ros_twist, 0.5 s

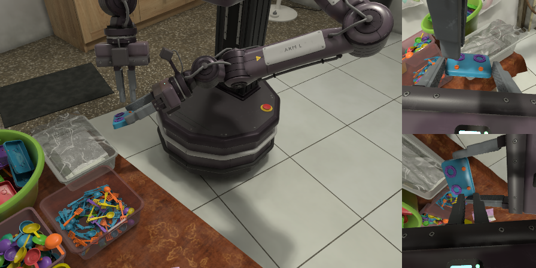R 526 140 196, 24 27 -93, -71 71 2, 13. L 523 138 143, 82 -44 -37, -56 -75 -36, 77. Camera 873 672 647, -55 -48 -68, -67 74 2

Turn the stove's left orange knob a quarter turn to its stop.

right_twist: {linear: {x: 0.003, y: 0.001, z: -0.004}, angular: {x: 0.00, y: 0.00, z: 0.00}}
right_gripper: {position: 0.013}
left_twist: {linear: {x: -0.001, y: -0.005, z: 0.001}, angular: {x: 0.01, y: -0.01, z: 0.00}}
left_gripper: {position: 0.067}
